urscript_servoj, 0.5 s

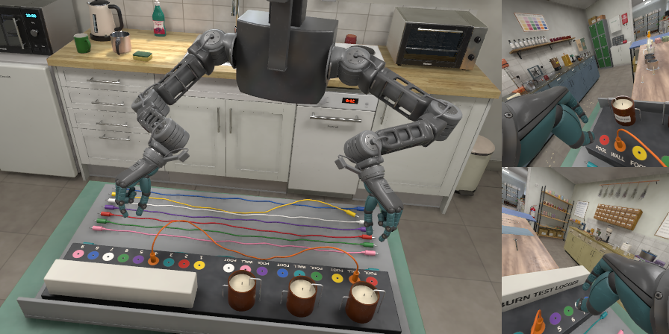R joints 57 30 -51 87 9 -82 83, 725 -223 185, 39 4 -92, 72 -63 28, 9, tips 15 29 125, 15 64 125, 7 43 74, -10 40 66. L joints 58 65 -60 112 28 -86 101, 599 388 179, 34 -1 -94, -56 -80 -19, 10, tips 15 -29 124, 15 -65 125, 7 -43 74, -10 -40 66. Torso joints 493. Base. Camera 1387 269 899, -78 -21 -59, -28 96 3
servoj([1.0006, 0.5198, -0.8983, 1.5169, 0.1604, -1.4365, 1.4449]) # right
rq_move(230) # right
set_thumb([0.015, 0.029, 0.125]) # right
set_index([0.015, 0.064, 0.125]) # right
set_middle([0.007, 0.043, 0.074]) # right
set_ring([-0.010, 0.040, 0.066]) # right
servoj([1.0041, 1.1278, -1.0392, 1.9472, 0.4890, -1.5097, 1.7631]) # left
rq_move(229) # left
set_thumb([0.015, -0.029, 0.124]) # left
set_index([0.015, -0.065, 0.125]) # left
set_middle([0.007, -0.043, 0.074]) # left
set_ring([-0.010, -0.040, 0.066]) # left
set_torso([0.493])
set_base([0.000, 0.000, 0.0000])

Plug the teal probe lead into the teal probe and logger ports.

servoj([1.0289, 0.6904, -0.9870, 1.5472, 0.2304, -1.2495, 1.1043]) # right
set_thumb([0.016, 0.030, 0.124]) # right
set_index([0.015, 0.063, 0.125]) # right
set_middle([0.007, 0.044, 0.073]) # right
servoj([0.9951, 1.1717, -1.1321, 1.9848, 0.3827, -1.4517, 1.4746]) # left
rq_move(230) # left
set_thumb([0.015, -0.029, 0.125]) # left
set_index([0.016, -0.064, 0.126]) # left
